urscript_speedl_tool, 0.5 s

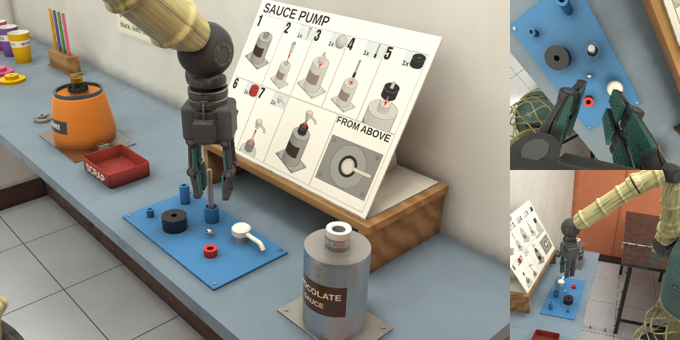R -79 477 905, 1 100 0, 99 -1 -16, 36. Camera 599, -1 45 89, 100 2 0

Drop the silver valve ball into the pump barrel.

speedl(in_tool([0.023, -0.028, 0.109, 0.00, 0.00, 0.00]), a=5)
rq_move(173)
